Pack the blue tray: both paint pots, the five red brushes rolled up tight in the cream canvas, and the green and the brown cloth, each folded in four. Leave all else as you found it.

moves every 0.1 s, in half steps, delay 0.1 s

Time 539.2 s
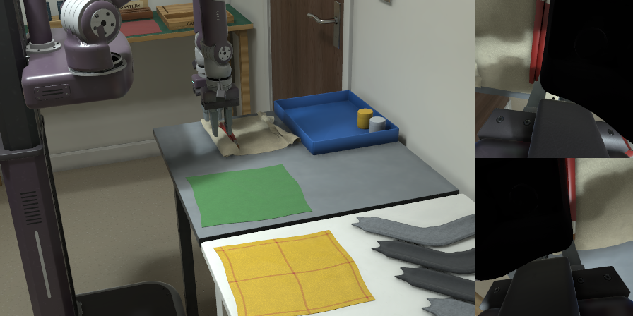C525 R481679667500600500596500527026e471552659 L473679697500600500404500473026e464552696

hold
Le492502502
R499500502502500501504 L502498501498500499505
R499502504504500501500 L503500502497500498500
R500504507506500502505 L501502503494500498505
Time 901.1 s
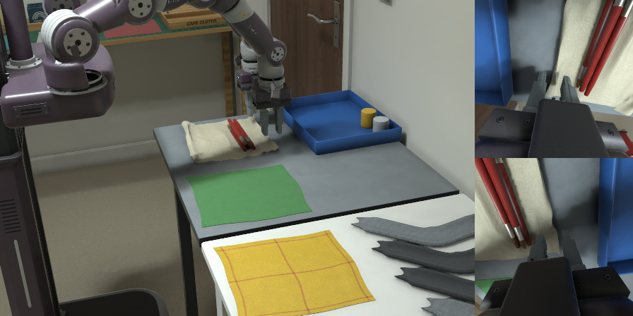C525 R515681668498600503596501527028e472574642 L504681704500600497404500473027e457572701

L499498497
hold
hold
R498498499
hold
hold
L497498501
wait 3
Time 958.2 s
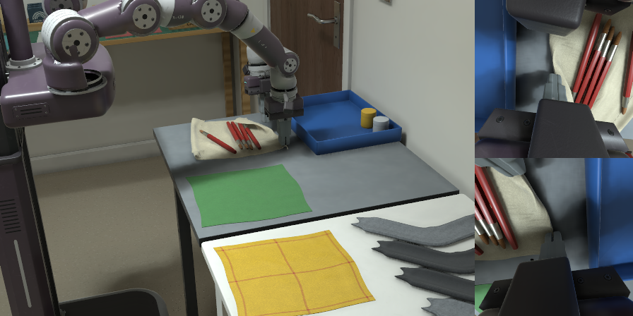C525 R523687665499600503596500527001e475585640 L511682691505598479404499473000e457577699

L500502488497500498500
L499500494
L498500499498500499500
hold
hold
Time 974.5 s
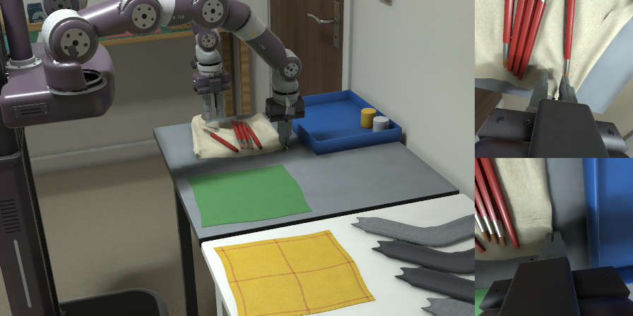C525 R523687665496599513596500527001e477584636 L474678695501600497408500462026e447555694

R498498499506500502500 L505496463498486499503
R498498499506500502500 L505500463497486498500
R497498501506500502500 L505502463497486498500
R497498501504500501500 L505504467498488499500
R498498499504500501500 L504502472498490499503
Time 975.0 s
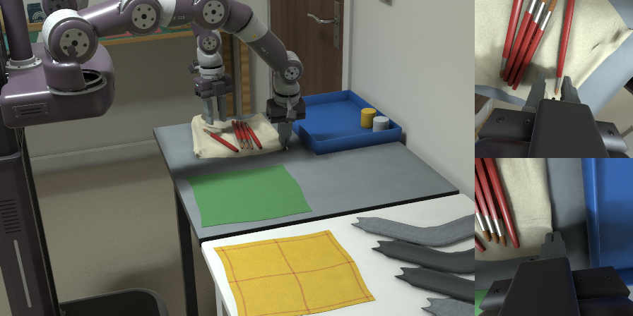C525 R523687665495598519596500527001e478584634 L476678685502600496413500450029e447556688

R498498499 L504500479498492499500
L502500487
L499500494500498500500
hold
L498498499
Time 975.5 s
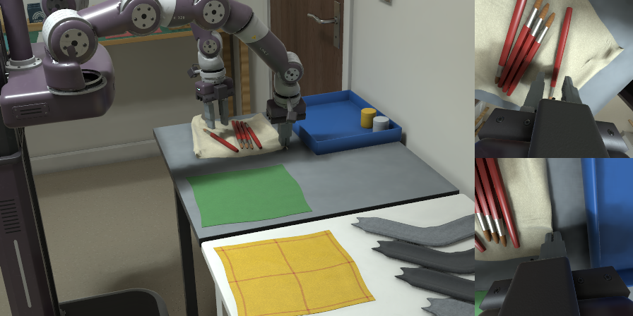C525 R523687665494598520596500527001e478584634 L477678681503600496416500446032e448557686

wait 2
L498500499
L498504499
L498510496
L499514494500502500497
L500516493
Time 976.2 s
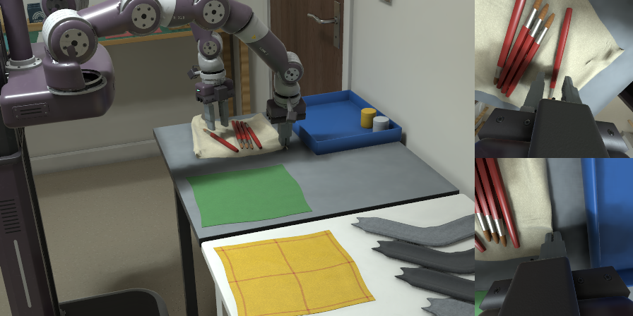C525 R523687665494598520596500527001e478584634 L477680681503600496416500446032e448558685

L500518493502504501500
L500520493
L502520494502502501500
L499518497502500501500
L498516499
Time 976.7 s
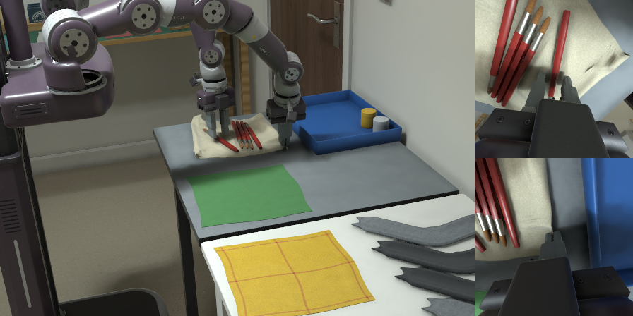C525 R523687665494598520596500527001e478584634 L478685679501600497415499448029e450564683

L498510499
L498506499502500501500
hold
hold
L498498499501500498497
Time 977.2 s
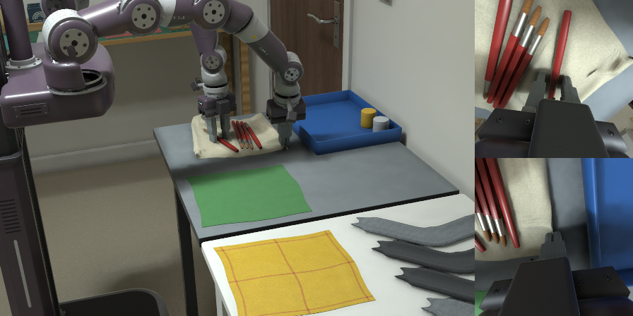C525 R523687665494598520596500527001e478584634 L478688679500600498415499448029e451565683

hold
hold
hold
L497498501498500499496
hold
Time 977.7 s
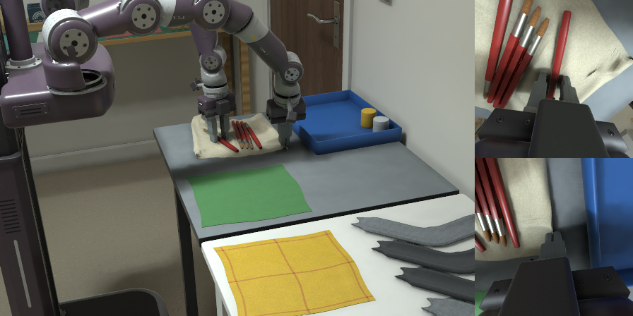C525 R523687665494598520596500527001e478584634 L478688679501600498415500448022e451565683

L499498502500500500500
hold
L498500499500500500494
hold
hold
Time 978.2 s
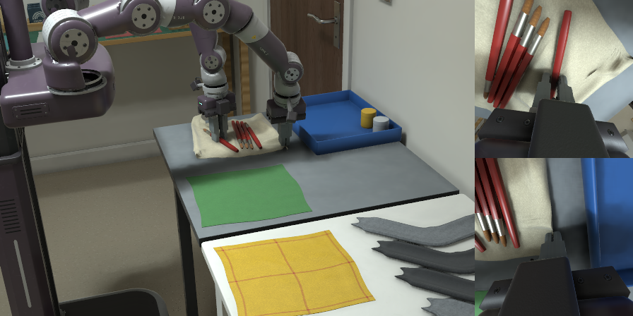C525 R523687665494598520596500527001e478584634 L478688679501600498415500448016e451565683

hold
L499498502500500500494
hold
hold
hold
L498498499500500500496
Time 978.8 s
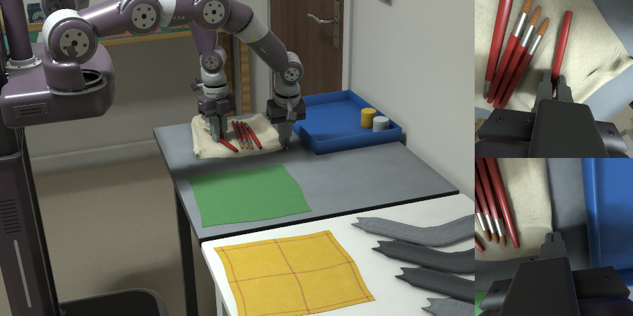C525 R523687665494598520596500527001e478584634 L478688679501600498415500448012e451565683

hold
hold
L497498501
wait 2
L497496501
L499492502500502500500
L499488502
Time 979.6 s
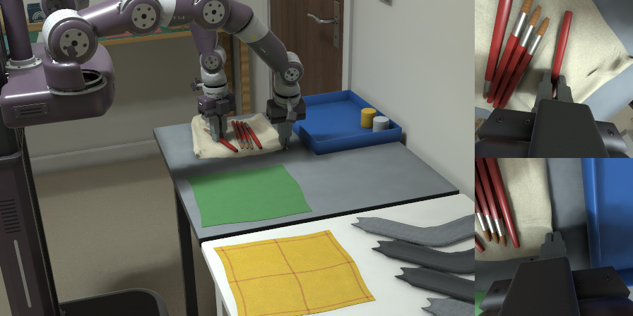C525 R523687665494598520596500527001e478584634 L477687679501600498414500448012e451565683

L499484502500504500500
L502484504501508498500
L505486508501514498500
L508492510500516500500
L510496511500520500500
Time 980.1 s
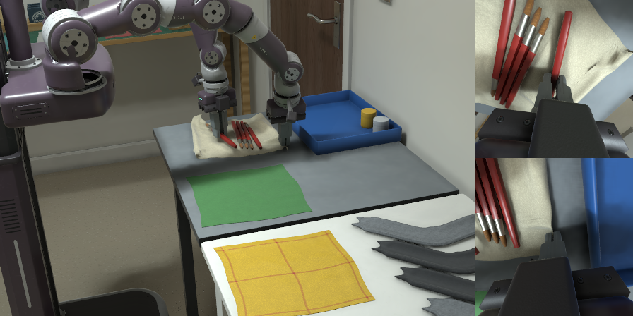C525 R523687665494598520596500527001e478584634 L478684680501600498411500455012e450562684

L510500511500520500500
L510498511500522500500
L510498511500520500500
L511498512501520498500
L510502511501520498500
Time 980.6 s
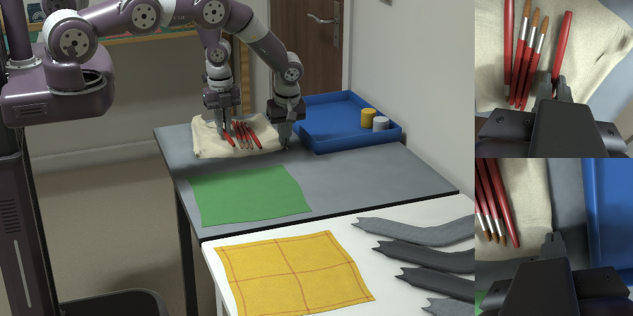C525 R523687665494598520596500527001e478584634 L481684683500600498404500472012e451564687

L508504510500518500500
L506508506500512500500
L504510505501506498500
L501510503501504498500
L499506502
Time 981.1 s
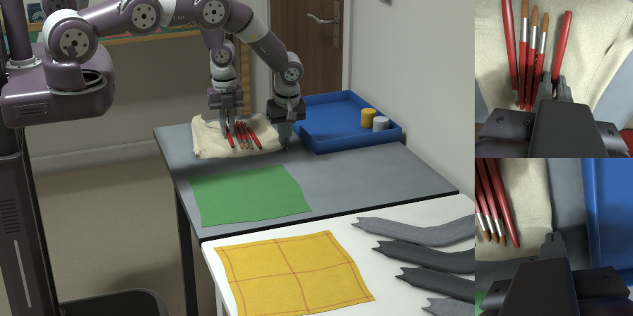C525 R523687665494598520596500527001e478584634 L483686685501600498401500484012e452566688

L498502499
L498500499
hold
hold
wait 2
L499500502499500502500
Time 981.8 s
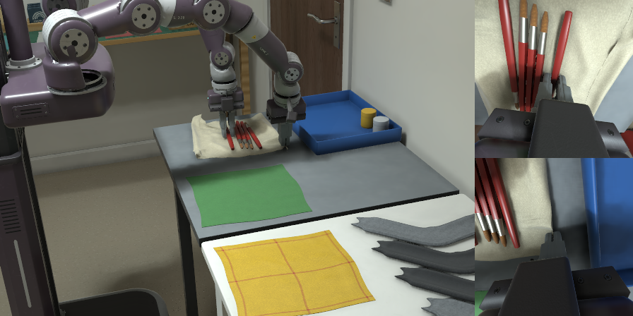C525 R523687665494598520596500527001e478584634 L483687685501600498401500484012e452567687

hold
L498500499
L498500499
hold
hold
hold
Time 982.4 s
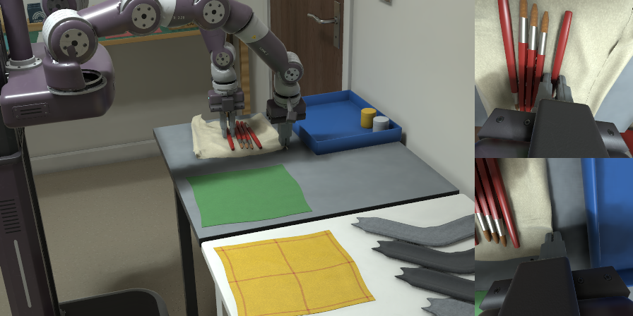C525 R523687665494598520596500527001e478584634 L484688685500600498401500484012e453567688

L496498499500500500507
L496498499500500500510
L494498498501500498506
L494496498
L496492499
L497488501
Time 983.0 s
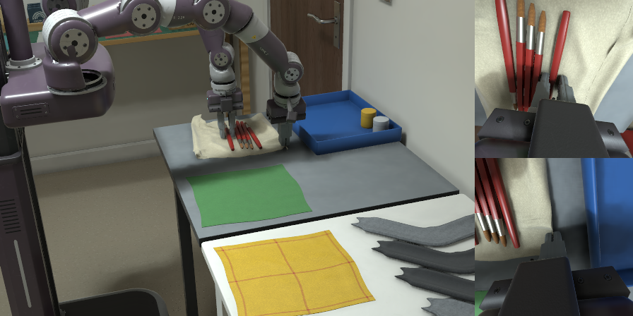C525 R523687665494598520596500527001e478584634 L483687685501600498401500484018e452566687

L497488501
L497488501
L498488499
L498490499
L498492499
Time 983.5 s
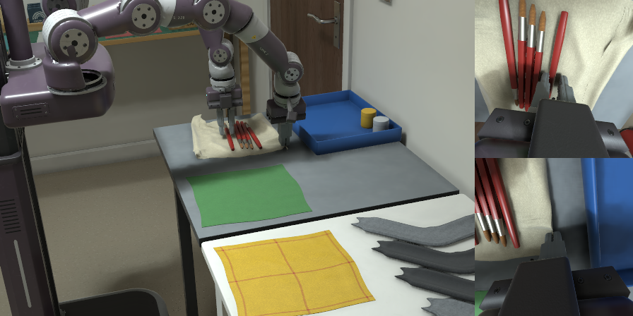C525 R523687665494598520596500527001e478584634 L483685685501600498401500484018e451564687

hold
hold
hold
L500498500500502500505
L502498501500502500516
L506498502500500500500
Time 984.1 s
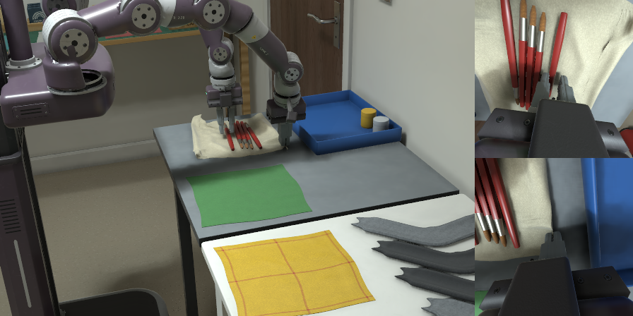C525 R523687665494598520596500527001e478584634 L483684685500600498401500485033e451564687

L506500502500500500504
L506500502
hold
hold
hold
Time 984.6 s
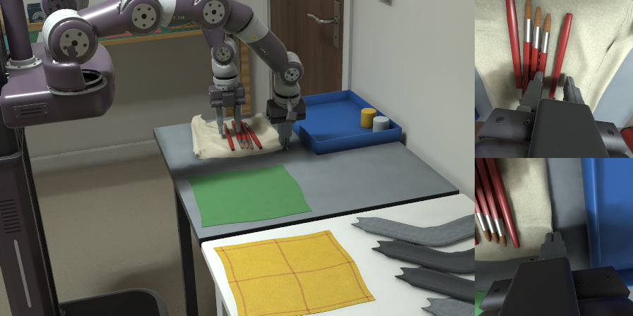C525 R523687665494598520596500527001e478584634 L484684685500600498401500485038e452565688

hold
L500500500
hold
L498502499
hold
L497500501
L497500501
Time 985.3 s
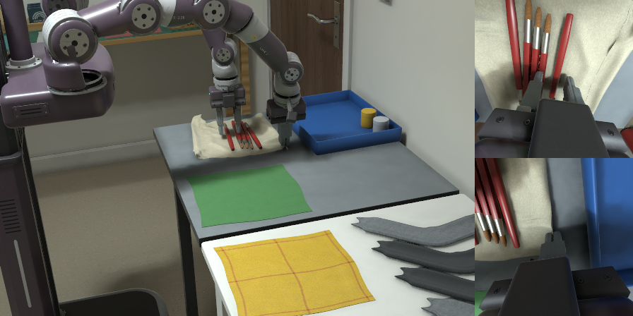C525 R523687665494598520596500527001e478584634 L485685685500600498401500485038e452565688

L497502501
hold
hold
L498500499
L498502499
hold
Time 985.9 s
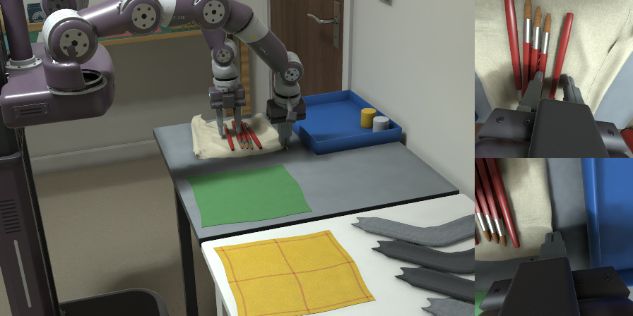C525 R523687665494598520596500527001e478584634 L485686685500600498401500485038e452566688

L499500502
hold
L497500501
hold
L498498499
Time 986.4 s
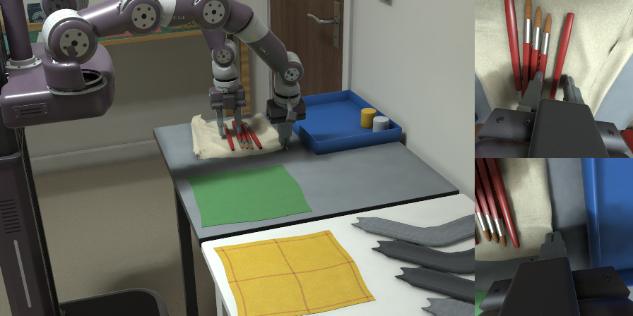C525 R523687665494598520596500527001e478584634 L485686685500600498401500485038e452566688

hold
hold
hold
hold
hold
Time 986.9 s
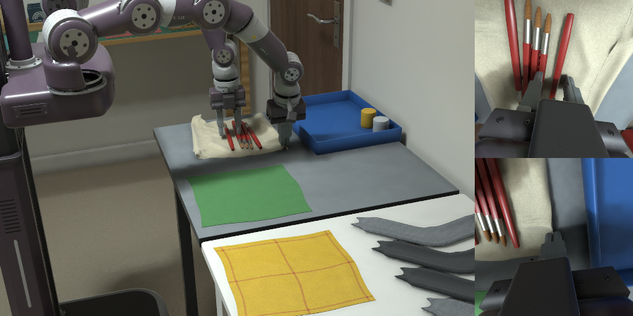C525 R523687665494598520596500527001e478584634 L485686685500600498401500485038e452566688

hold
L497500501
hold
L496500499
L494500501
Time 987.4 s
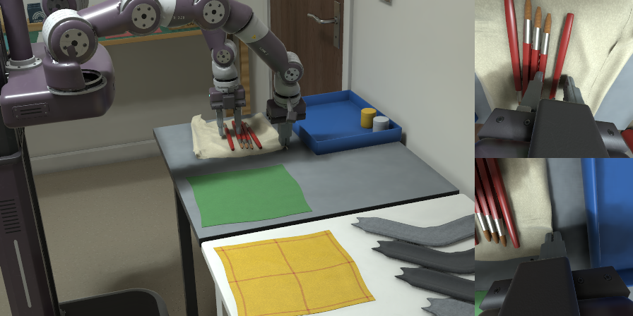C525 R523687665494598520596500527001e478584634 L485686685500600498401500485038e452566688

L493500500
L493500500
L494500498
L494502498
L491500499
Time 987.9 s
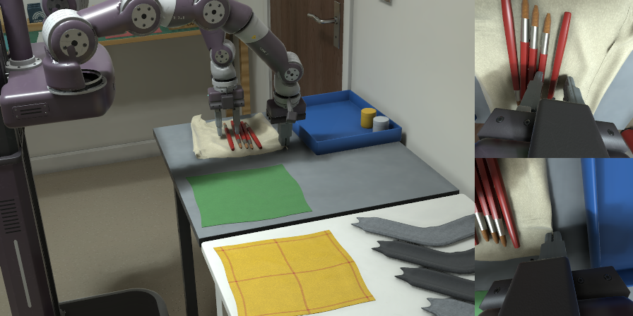C525 R523687665494598520596500527001e478584634 L484686685501600498401500485038e452566687

L491500499
L494500498
L494500498
L493500500
L491500499
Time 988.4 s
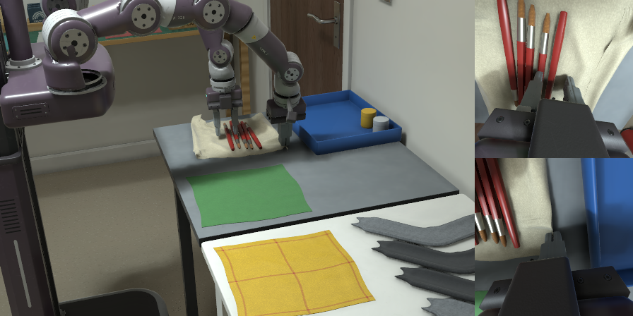C525 R523687665494598520596500527001e478584634 L482686685501600498401500485038e452565687

hold
L494500498
L494500498
L493500500
L494500498
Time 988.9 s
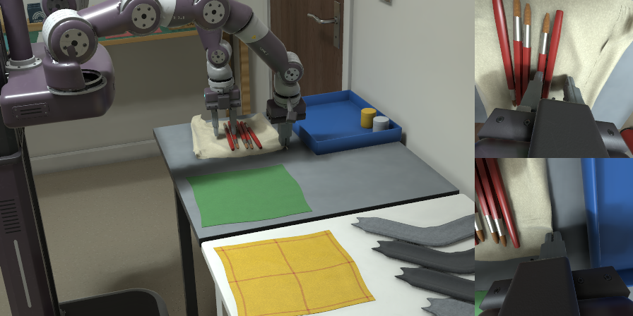C525 R523687665494598520596500527001e478584634 L481686685501600498401500485038e451565687

L496500499
hold
hold
hold
L497498501
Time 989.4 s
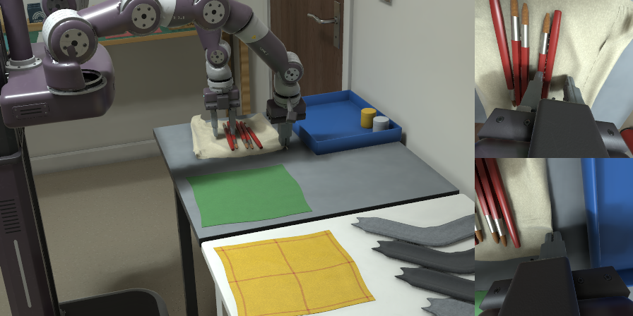C525 R523687665494598520596500527001e478584634 L481686684501600498401500485038e451565687

L497496501500498500500
L500494500
L504492498499498502496
L508492498
L512496500500500500494
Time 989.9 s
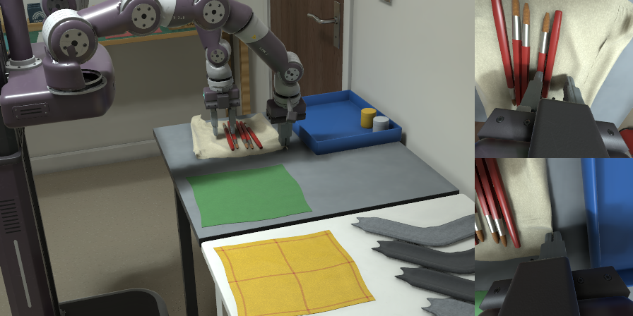C525 R523687665494598520596500527001e478584634 L481685684500600498401499484034e451564687

L514498500
L513498499
L507498500
L503498499
hold
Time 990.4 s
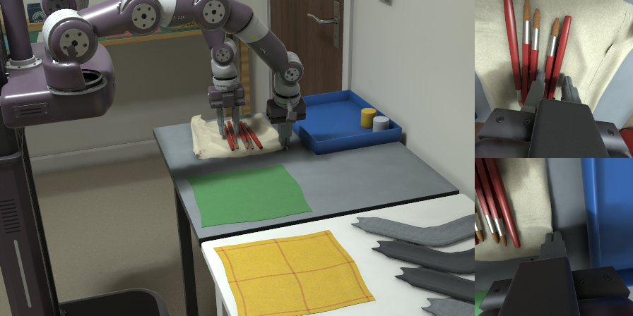C525 R523687665494598520596500527001e478584634 L484685684500600498401500484031e452565687

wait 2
L500500500
L500502500
L498504499
L497504501
L497504501
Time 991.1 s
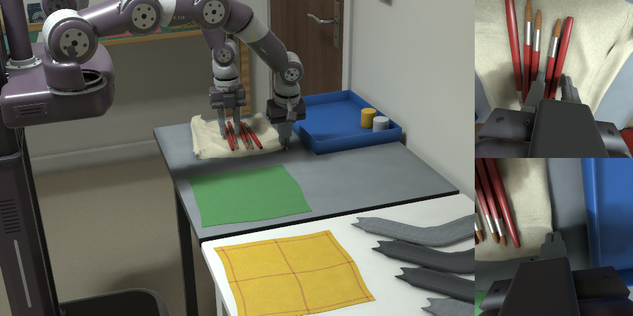C525 R523687665494598520596500527001e478584634 L485685684500600498401500484031e452566687

L497504501
hold
L498502499
L498504499
L498504499
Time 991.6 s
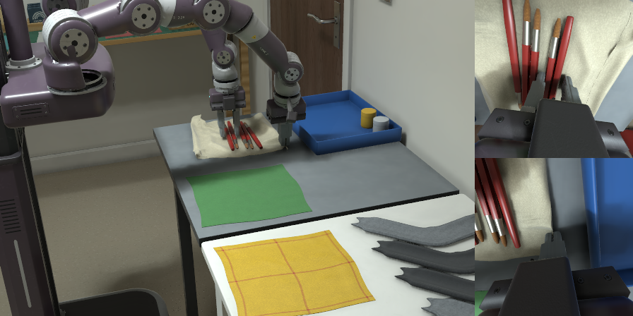C525 R523687665494598520596500527001e478584634 L484687684500600498401500484031e453567687

L497504501
L497504501
hold
hold
hold
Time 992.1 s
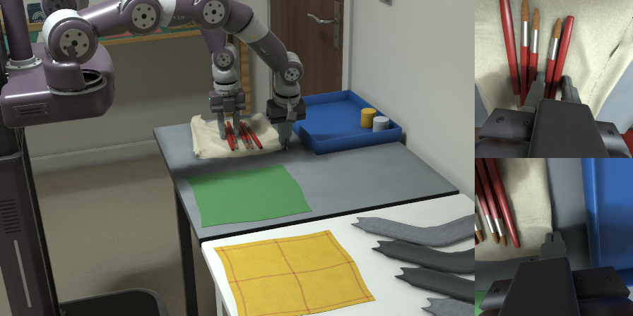C525 R523687665494598520596500527001e478584634 L484688684500600498401500484031e453568687

L500498500500500500495
hold
hold
hold
L498500499500500500495
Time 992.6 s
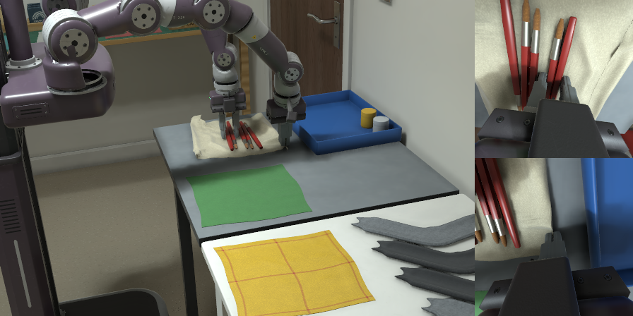C525 R523687665494598520596500527001e478584634 L485688684500600498401500484026e453568687

L500500500
L500498500
hold
L497498501500500500492
hold
